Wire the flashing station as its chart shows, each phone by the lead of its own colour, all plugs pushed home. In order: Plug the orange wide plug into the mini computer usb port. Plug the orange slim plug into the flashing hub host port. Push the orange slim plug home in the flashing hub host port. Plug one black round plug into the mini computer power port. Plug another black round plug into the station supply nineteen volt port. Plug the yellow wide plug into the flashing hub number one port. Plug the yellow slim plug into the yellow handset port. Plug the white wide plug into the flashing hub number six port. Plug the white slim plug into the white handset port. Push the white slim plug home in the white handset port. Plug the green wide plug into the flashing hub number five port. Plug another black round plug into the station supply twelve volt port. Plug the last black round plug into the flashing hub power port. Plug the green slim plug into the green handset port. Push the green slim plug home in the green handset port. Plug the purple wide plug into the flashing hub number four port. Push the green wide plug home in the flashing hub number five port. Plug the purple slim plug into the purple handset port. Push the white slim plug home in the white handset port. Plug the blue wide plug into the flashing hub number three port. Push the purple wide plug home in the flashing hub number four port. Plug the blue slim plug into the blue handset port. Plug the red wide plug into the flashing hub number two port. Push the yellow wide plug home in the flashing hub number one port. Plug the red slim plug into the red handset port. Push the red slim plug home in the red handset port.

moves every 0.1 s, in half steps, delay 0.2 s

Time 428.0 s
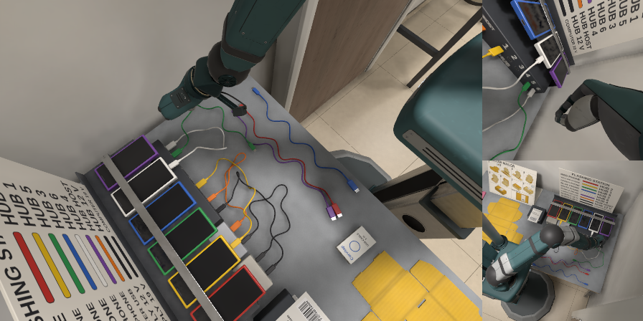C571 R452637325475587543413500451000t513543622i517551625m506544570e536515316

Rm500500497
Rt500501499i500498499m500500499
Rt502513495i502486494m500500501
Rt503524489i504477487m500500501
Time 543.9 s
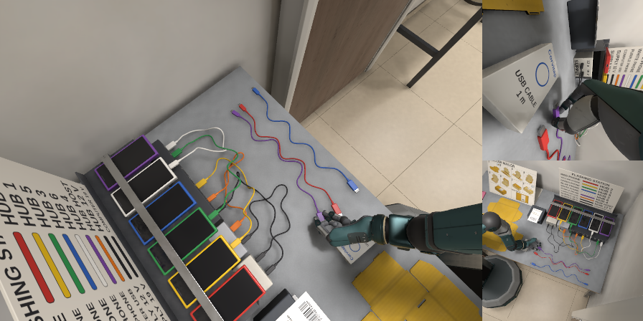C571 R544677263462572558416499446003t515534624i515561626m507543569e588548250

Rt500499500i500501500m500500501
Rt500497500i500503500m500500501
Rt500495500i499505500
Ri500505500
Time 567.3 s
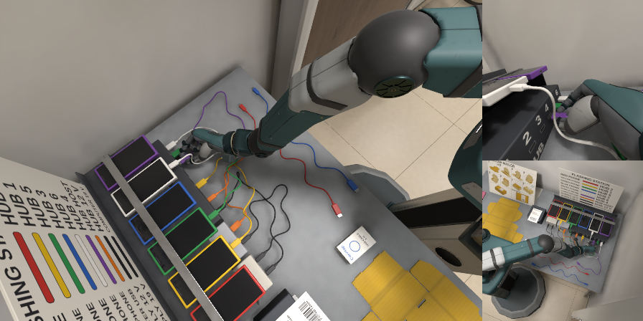C571 R450670304430555455441491580002t513536623i516561625m506545562e541567301

hold
hold
hold
hold
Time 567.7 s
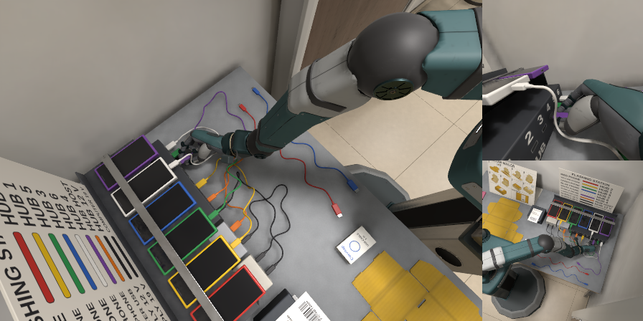C571 R449671303430555454441491580002t513536623i516561625m506545562e541567301

hold
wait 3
R495500496501498493500
R495498496500498484500
R495496496500498479500
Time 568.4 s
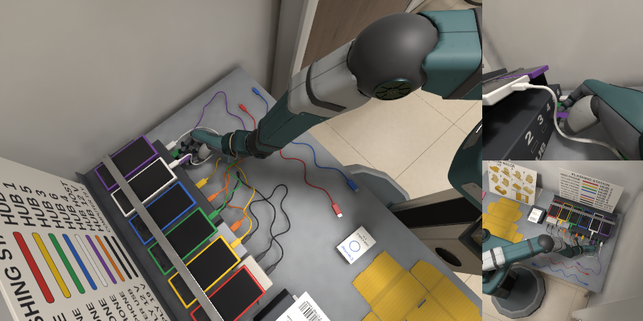C571 R449671303430555454441491580002t513536623i516561625m506545562e541567301

R495496496500498479500
R495498496501498481500
R494498494501498486500
hold
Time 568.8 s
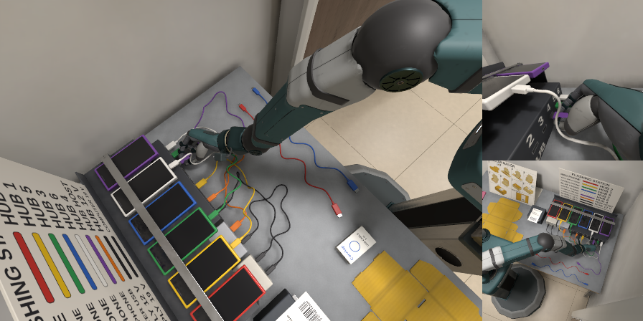C571 R449670303436562454440497580002t513536623i516561625m506545562e541562301

R495500491
R495502491
R494502489
hold
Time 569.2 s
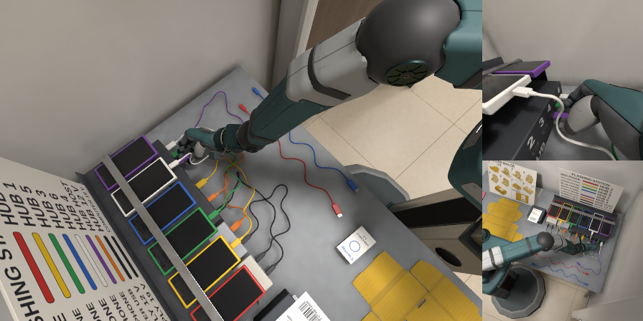C571 R449670303442567454439502579002t513536623i516561625m506545562e541560301

R495502491
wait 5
Rt505519493i503477491
R495502491500498500500t505520493i503476491
R494502489
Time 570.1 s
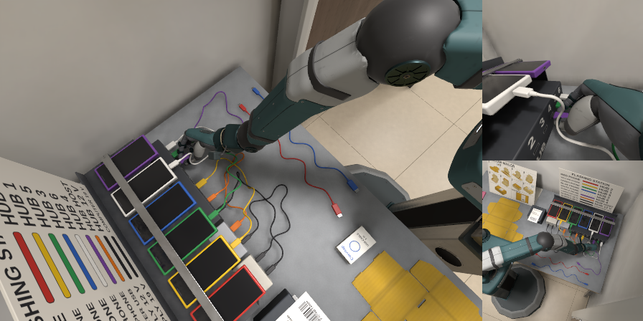C571 R448670303442567453439502579002t512536623i516561625m506545562e541560301

R492502490i504476490
R492502489t505520492
hold
Ri492483492
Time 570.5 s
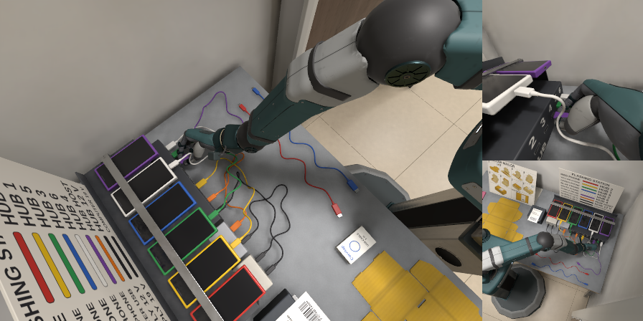C571 R448670303442567453439502579001t512537623i516562626m506545562e541560301

Ri491487494
Rt505507498i496496499
R495502498t508502501i500500501m500499501
R496502500t507498502i499504502m500499502
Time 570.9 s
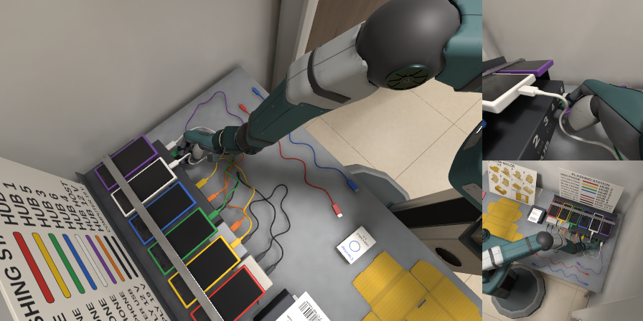C571 R448670301442567453438502579000t509548619i519544620m506545562e541560300

Rt507489505i498509506m500498512
hold
Ri498508505
Rt507495502i499505502
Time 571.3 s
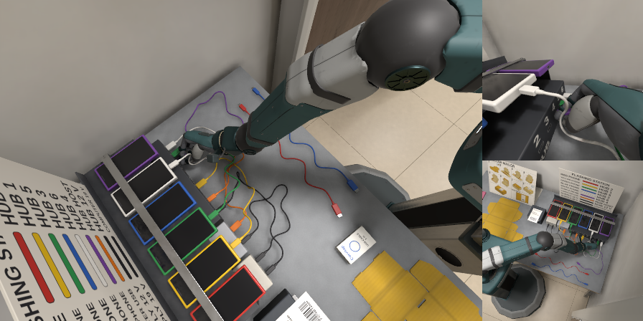C571 R448670301442567453438502579000t508544621i518543621m506544566e541561300

R497502499t507506500i499502501m500501500
Rt508515496i501494497m500500497
Rt509523492i503487493
Rt509522491i503485491m500500497
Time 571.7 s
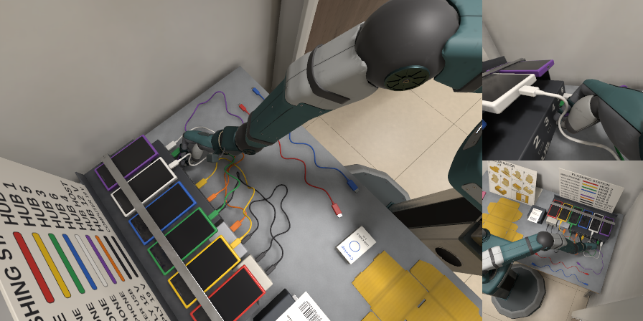C571 R447670301442567453438502579000t508540623i518541622m506543574e541561300

R500500500m500500497
Rm500500497
Ri502490495m500500497
Rt508514495i501494497m500500497
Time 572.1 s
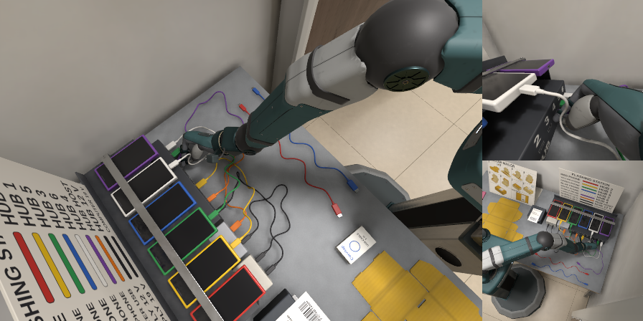C571 R448670301442567453438502578000t508546621i519536619m506544571e541561300

Rt508515494i501493496m500500497
Rt508512496i501495497m500500497
Rt507507498i500499499m500501498
Rt507502500i499504502m500501500
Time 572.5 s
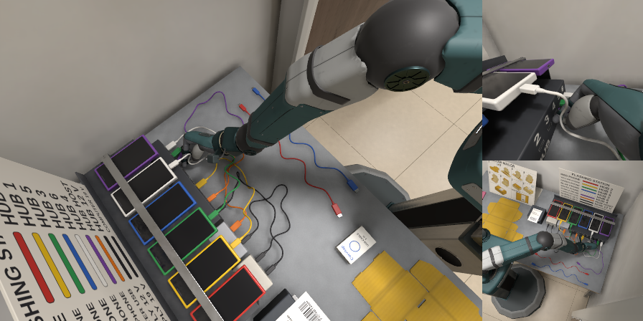C571 R448670301442567453438502578000t509548621i519536619m506544567e541561300

R496498502t507500501i499506503m500500502
Rt507502500i499504502m500500503
Rt508503500i500502501
Rt508505499i500501500
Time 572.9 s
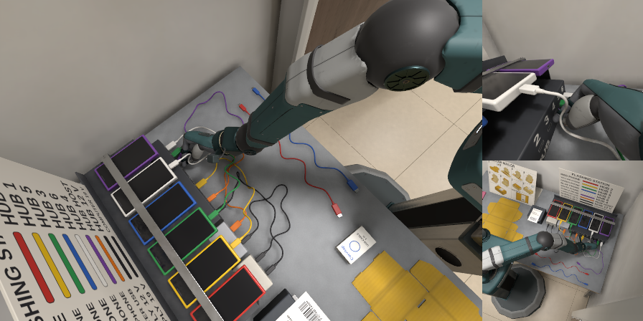C571 R448670301442567453438502578000t508547622i519537620m506544566e541560300

Rt508506499i500500501
Rt508507498i500499500
Rt508508498i500498499m500500499
Rt508509497i501496498
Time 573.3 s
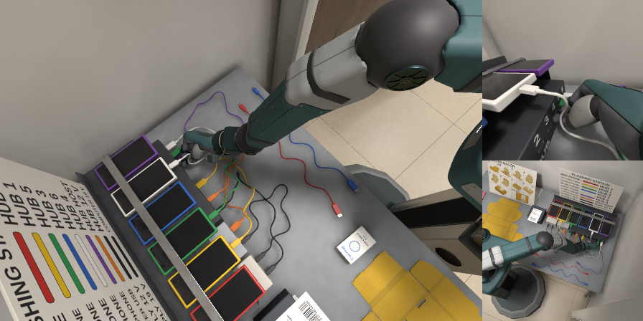C571 R448670301442567453438502579000t508547622i519538620m506544568e541560300

Rt508510497i501496498
Rt508511496i501495497m500500499
Rt508512496i501494497m500500499
Rt508513495i501493496m500500498
Rt509514495
Rt509515494i502492495
Rt509516494i502491495m500500499
Rt509516493
Rt509517493i502491495m500501498
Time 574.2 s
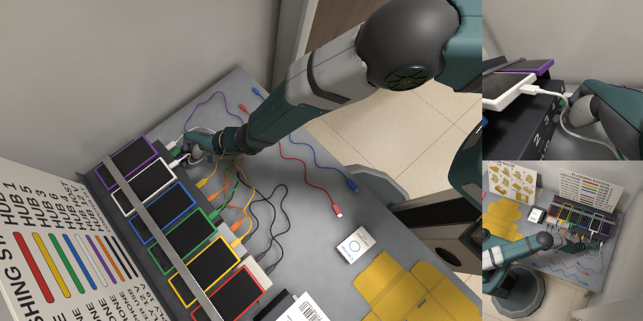C571 R448670301442567453438502578000t508548622i519535619m506544565e541560300

Ri502490494
Rt509514495i502493496
Rt508509497i501497498m500499500
Rt508504499i500502501m500499502
Rt507501500i499505502m500499503
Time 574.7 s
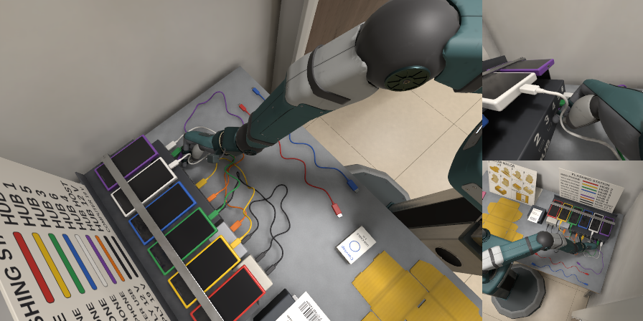C571 R448670301442567453438502578000t508548622i519535619m506545563e541560300

Rt507503500i499504502m500500504
Rt508504499i500502501m500500503
Rt508506499i500501501
Rt508507498i500499500
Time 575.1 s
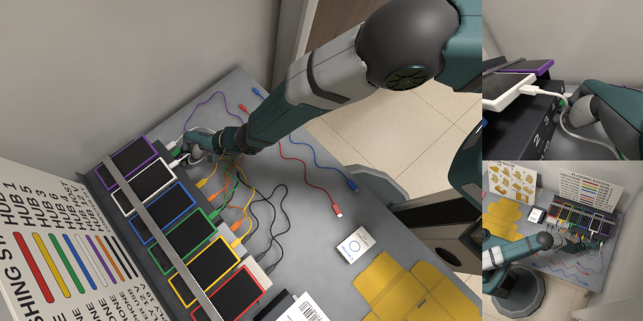C571 R448670301442567453438502579000t508547622i519537620m506544567e541560300

Rt508508498i500498499
Rt508509497i500497498m500500499
Rt508510497i501496498
Rt508511496
Rt508511496i501495498m500500499
Rt508512495i501494496m500500499
Rt509513495i502493496m500500498
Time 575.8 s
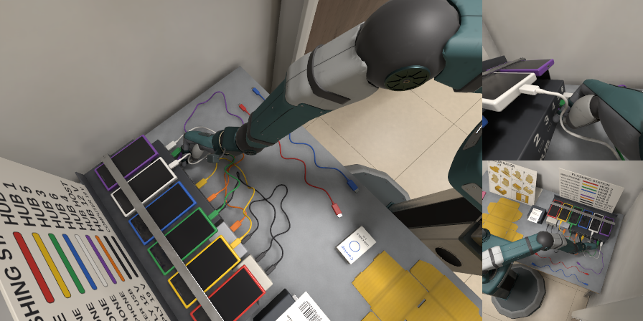C571 R448670301442567453438502578000t508547622i519537620m506544567e541560300

Rt509514494i502492495
Rt509515494
Rt509516494i502492496m500500499
Rt508513495i501495497
Rt508508498i500499500
Rt508506498i500501500m500500501
Rt508506499i500501501
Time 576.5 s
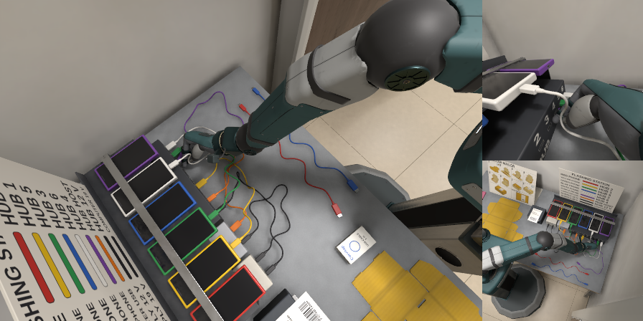C571 R448670301442567453438502578000t508548622i520535619m506544565e541560300

Rt508507498i500499500m500500502
Rt508508497i500498499
Rt508510497i500496498
Rt508511496i501495497
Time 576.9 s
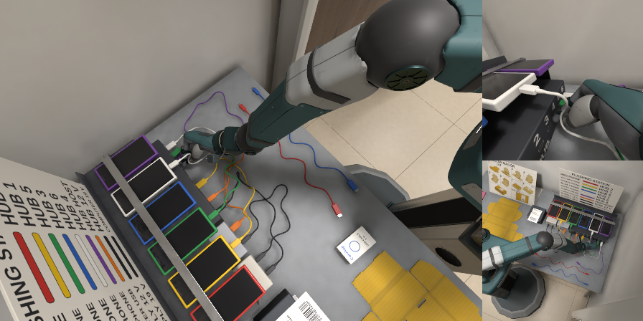C571 R448670301442567453438502579000t508547622i520537620m506544566e541560300

Rt508512496i501494497m500500499
Rt508513495i501494496
Rt508514495i501494497
Rt509515494i502493496m500500499
Rt509515494i502493496m500500499
Rt509516493i502491494m500500498
Rt509517493i502491494
hold
Rt509514494i501495497
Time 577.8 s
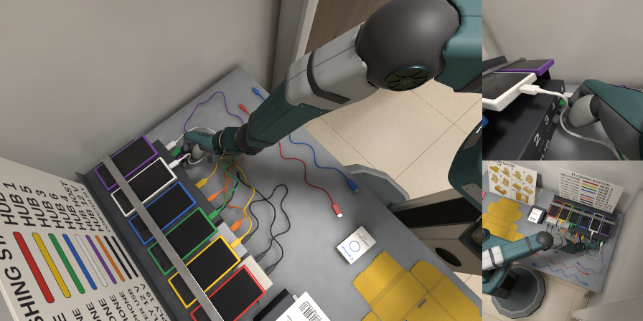C571 R448670301442567453438502578000t508548622i520534618m506545564e541560300

Rt508509497i500499500
Rt507504499i499504502m500500501
Rt507500501i499506503m500500503
Rm500499504
Rt507502500i499503502m500499504
Rt508504499i500502501
Rt508505499i500501500m500500501
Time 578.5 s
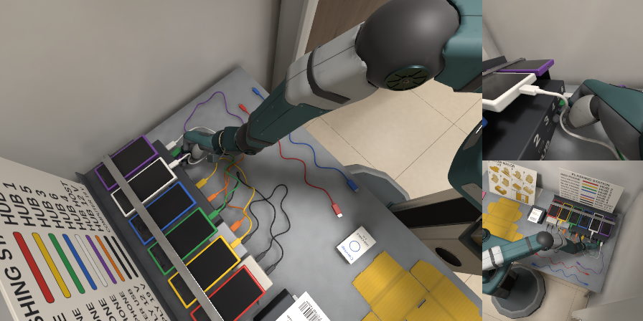C571 R448670301442567453438502579000t508546622i519537620m506544566e541560300

Rt508506498i500501500
Rt508507498i500499500m500500499
Rt508508498i500499500
Rt508509497i500498499
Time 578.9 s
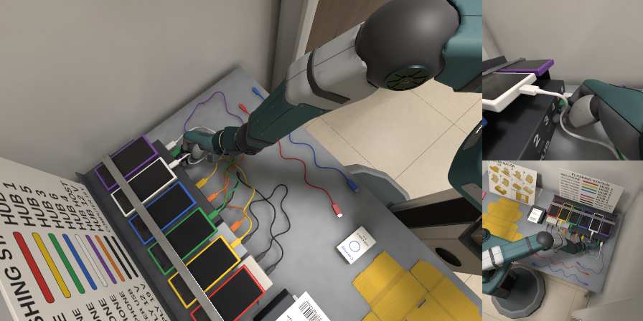C571 R448670301442567453438502579000t508547622i519536619m506544568e541560300

R498496501t508510497i500497498m500501499
R501494502
R501492502t507503499i499504502m500500501
R502490504t507491502i497517506m500499505
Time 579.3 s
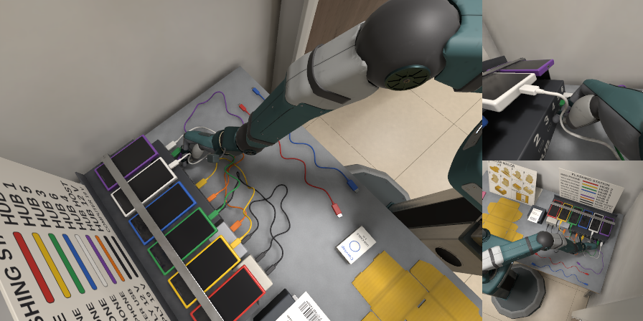C571 R448670301442567453438502578000t508548622i519535619m506544567e541560300

R500490504t507483503i496526506m500499507
R502492504t507483503i497523505
R503492505500502500500i496524505
R503492510i498512502
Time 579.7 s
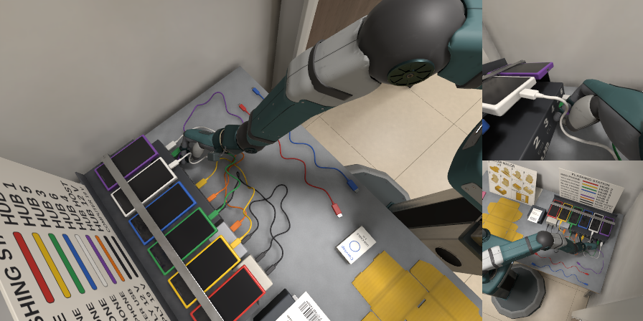C571 R448668302442567453438502579000t508543622i518544621m506543572e541558300

R502492512
R502494512500502500500
R500494509
hold
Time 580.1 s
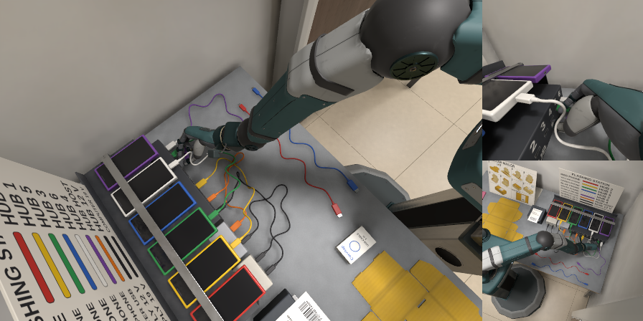C571 R449667304442567454439502579007t515531624i515562625m506543574e541557301

hold
hold
hold
hold
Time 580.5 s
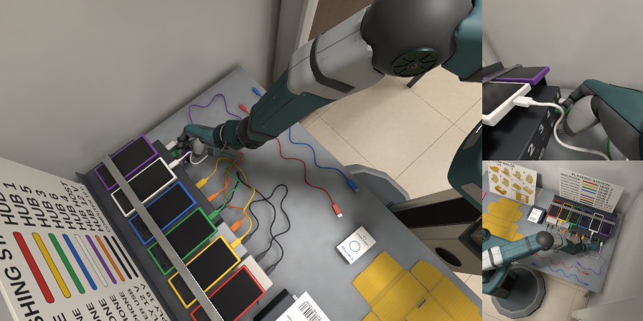C571 R449666304441567454440502580007t515530624i515563625m506543574e541556301

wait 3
R508490514500502500500
R514480529502504499500
R518472540509500491500
R520472544516494484500
R522476549523488476500
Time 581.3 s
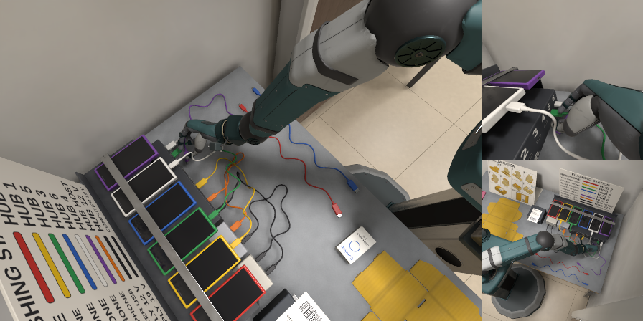C571 R450664308441567456441501581007t515530624i515563625m506543574e541554303

R524478553528484471500
R524476555528480468500
R523478551527480469500
R516486533516486480500
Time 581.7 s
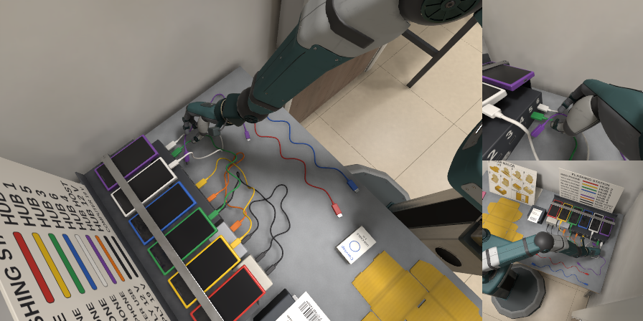C571 R456660319458583464434499575007t515530624i515563625m506543574e544544307

R506494515
hold
hold
hold
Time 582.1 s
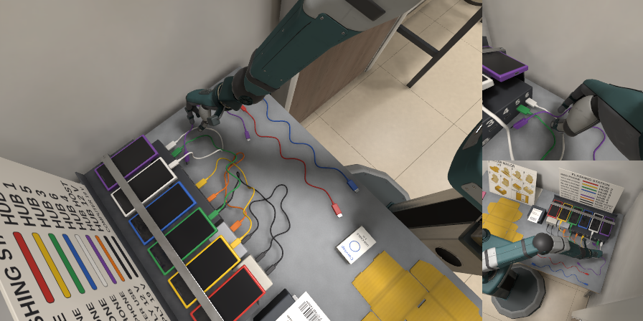C571 R459657325471591469428500569007t515530624i515563625m506543574e546539311

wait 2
R489502497509488495500t500503499i500498499
R480504493518478490500t501509498i501493498m500500498
R474506489520472487500t500504499i500498499m500500499
R474506489520472487500t501509497i501492498m500500498
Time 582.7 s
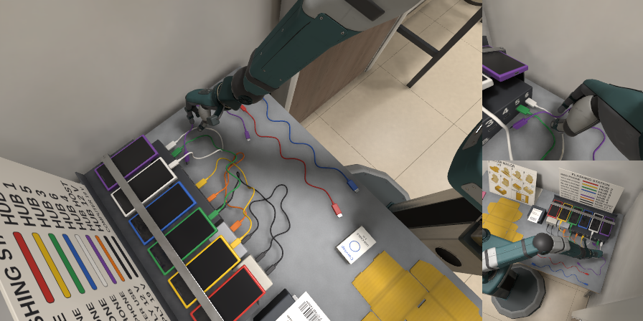C571 R458658325472591471426499567007t515531624i515562625m506543574e545539311

R472504490520470487500t501514495i502488496m500500497
R475506491521470488500t501514495i502486495
R475506491519470489500t499491503i499508503m500500502
R476506490518472490500t499490503m500500502
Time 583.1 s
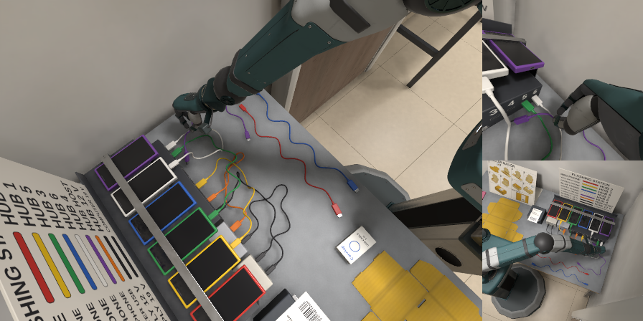C571 R454659323485596479415498553000t516538622i516556623m506543573e544544309

R484504493511482494500
Rm500500502
R500498500500500500500
hold
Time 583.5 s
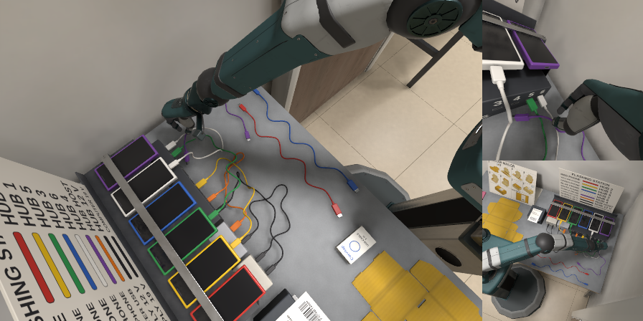C571 R449661322496599490406500534003t515534624i516560625m506544573e543549307

hold
hold
hold
R499512494500498500500
R498522488
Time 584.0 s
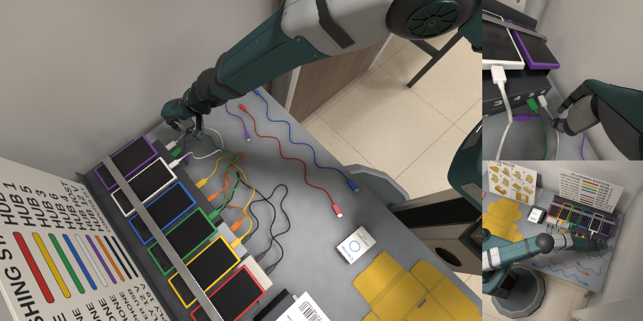C571 R449660322496599490406500534005t515532624i516561626m506543575e543549307

R499528485500498500500
R498524488500498500500
R498520492
R501518497
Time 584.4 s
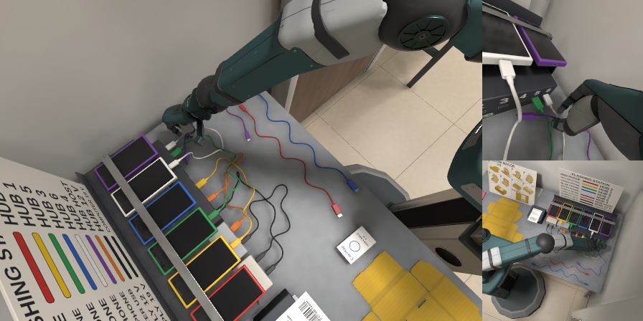C571 R448665319496599490405500533005t515532624i516561626m506543575e542552306

hold
R500504500
hold
Rt500504500i500495500
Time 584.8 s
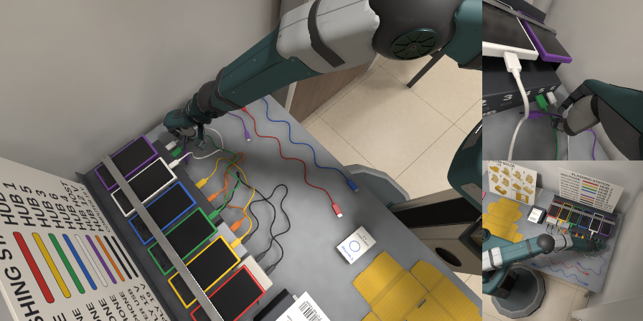C571 R448667319496599490405500532005t515532624i516561626m506543575e542555306

hold
Rt500504500i500494500
Rt500504500i501494500
Ri501494500
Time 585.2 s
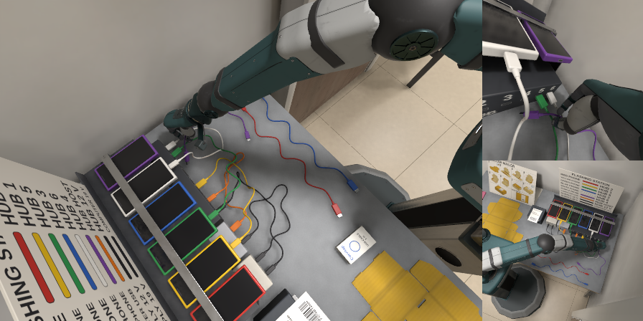C571 R448668319496599490405500532000t515535624i516558626m506543575e542555306

Rt500504500
Rt500504500i501493498
Rt500505500
Rt500506500
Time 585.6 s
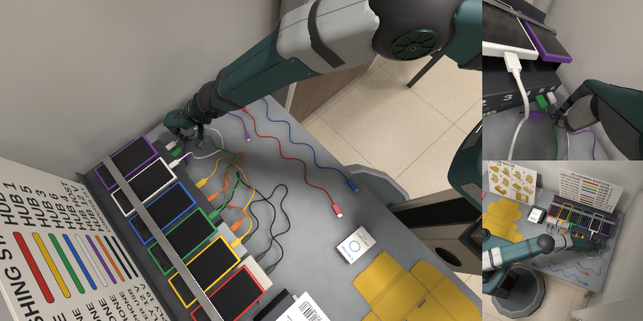C571 R448668319496599490405500532000t515537625i517553626m506543575e542555306

Rt500505498
Rt501510496i502488496m500500497
Rt501516493i503482493
Rt501518493i503482492m500500497
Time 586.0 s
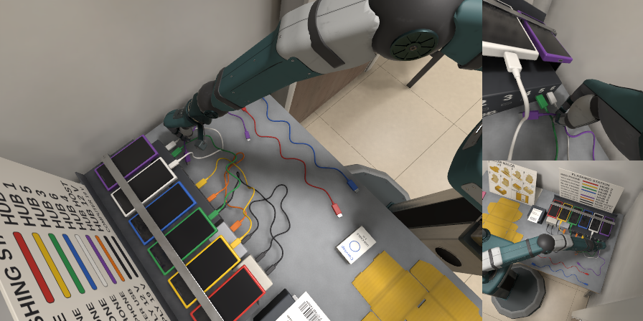C571 R448668319496599490405500532000t515539625i516553626m506543575e542555306

Rm500500497
Ri501484493m500500497
Rt500516494m500500497
Rm500500497
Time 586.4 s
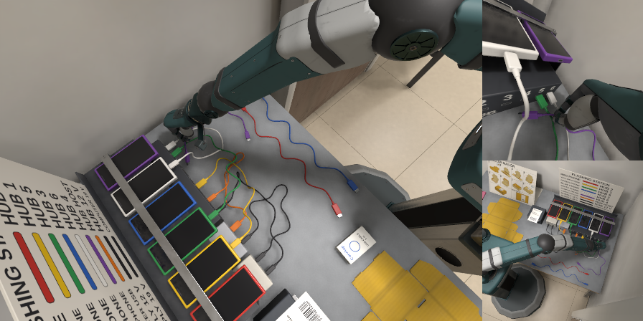C571 R448668319496599490405500532000t517541624i519550625m506544570e542555306

Rm500500497
Rm500500497
R501494502m500500497
R503488501m500500497
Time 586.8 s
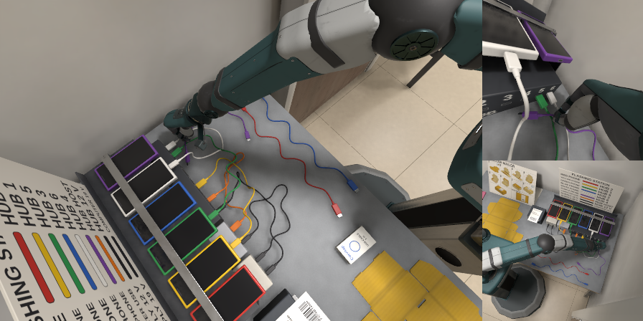C571 R448668319496599490405500532000t516540624i518550625m506544567e542555306

R504482503m500501498
R502480504m500501498
R502482504
R504482503m500501499
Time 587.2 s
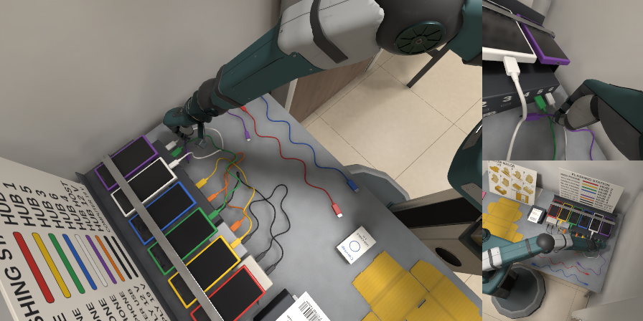C571 R449666319496599490405500532000t516540624i518550625m506544564e542553306

R503486501
hold
hold
hold
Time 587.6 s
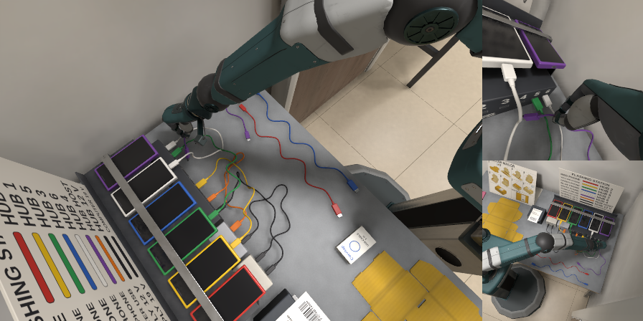C571 R449662319496599490405500532000t516540624i518550625m506545562e542550306

hold
R500498500
hold
hold
R501498502
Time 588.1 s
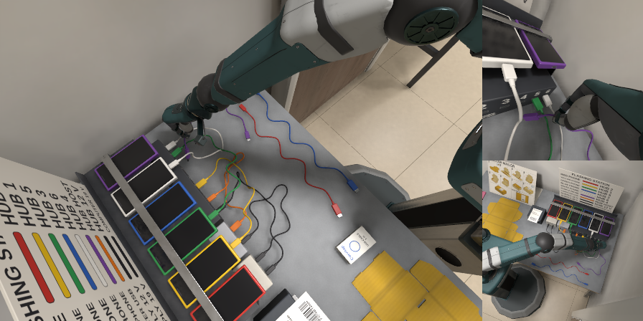C571 R449662319496599490405500532000t516540624i518550625m506545562e542550306

R504484507
R509466513502500499500
R511456517504498498500
R514458517504498498500
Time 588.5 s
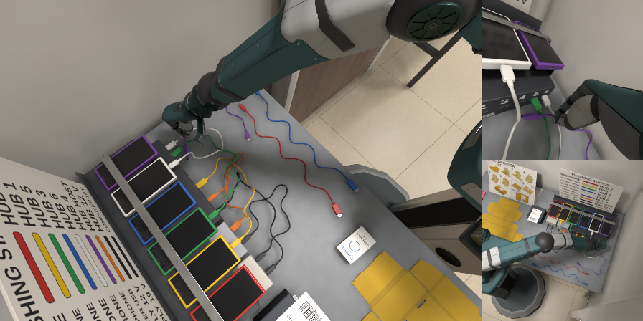C571 R449660320496599491405500532000t516540624i518550625m506545562e543549306

R517462518504498498500
R523466521506494499500
R536476528512490498500
R550488532514486497500
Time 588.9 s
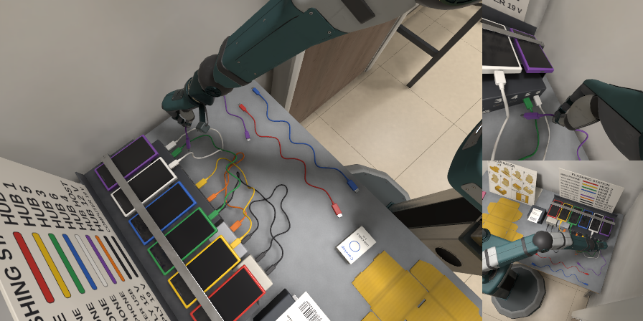C571 R453652324497600493405500531000t516540624i518550625m506545562e545540308

R558500534516484496500
R560504531518484495500
R564506524519480497500
R566506512520478496500
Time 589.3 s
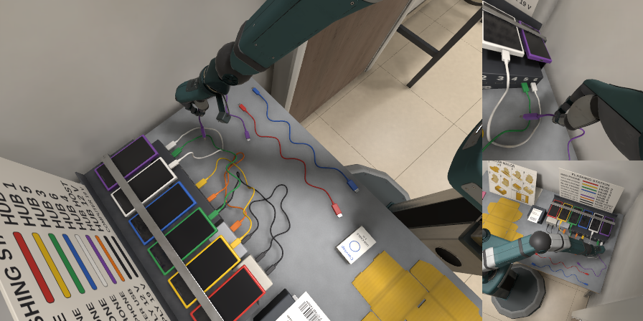C571 R463650330499600504402499521000t516540624i518550625m506545562e548532310

R566508491521474497500
R561510473520472498500
R556510456519472501500
R552512449519472501500
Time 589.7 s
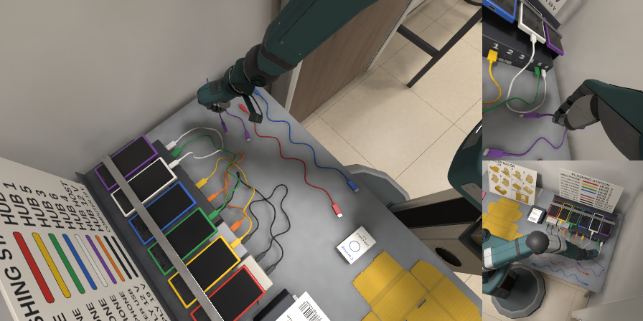C571 R476651332499598518400498504000t516540624i518550625m506545562e551526312

R551510447519470501500
R550512445519470501500
R550512445518470504500
R550510445518472504500
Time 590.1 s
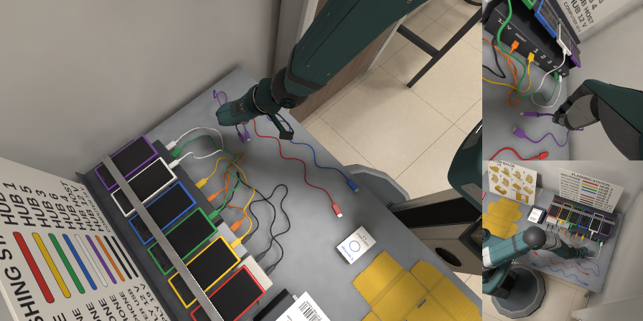C571 R486653322493595531401498483000t516540624i518550625m506545562e552522307

R550510445518470504500
R547510449517472502500
R530508468512482500500
R511504487
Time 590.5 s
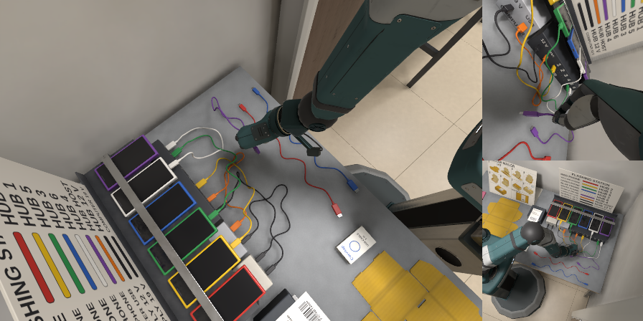C571 R496655311483590541407499463000t517540624i518550625m506545562e551521302

hold
hold
hold
hold
